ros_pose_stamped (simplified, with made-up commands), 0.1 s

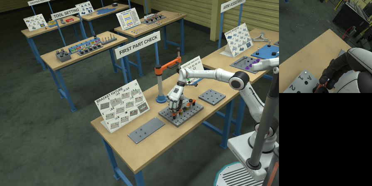R 494 448 105, -2 3 -100, -51 86 4, 42, tips 22 35 177, 34 99 178, 9 98 178, -14 57 94, -30 55 85. Base. Camera -709 918 1211, 81 -13 -57, -25 -96 -14
pose: {position: {x: 0.4942, y: 0.4480, z: 0.1052}, orientation: {x: 0.264, y: -0.964, z: -0.019, w: 0.005}}
gripper: {position: 0.0421}
thumb: {thumb_x: 0.0215, thumb_y: 0.0352, thumb_z: 0.1765}
index: {index_x: 0.0335, index_y: 0.0988, index_z: 0.1776}
middle: {middle_x: 0.0087, middle_y: 0.0984, middle_z: 0.1780}
ring: {ring_x: -0.0142, ring_y: 0.0571, ring_z: 0.0940}
little: {little_x: -0.0303, little_y: 0.0555, little_z: 0.0846}
base: {forward: 0.0000, left: 0.0000, turn_left: 0.000}

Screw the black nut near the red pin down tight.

pose: {position: {x: 0.4934, y: 0.4476, z: 0.1050}, orientation: {x: 0.264, y: -0.964, z: -0.019, w: 0.005}}
gripper: {position: 0.0350}
thumb: {thumb_x: 0.0215, thumb_y: 0.0395, thumb_z: 0.1765}
index: {index_x: 0.0335, index_y: 0.0955, index_z: 0.1776}
middle: {middle_x: 0.0087, middle_y: 0.0936, middle_z: 0.1780}
ring: {ring_x: -0.0143, ring_y: 0.0572, ring_z: 0.0934}
little: {little_x: -0.0302, little_y: 0.0553, little_z: 0.0847}
base: {forward: 0.0002, left: 0.0000, turn_left: -0.001}
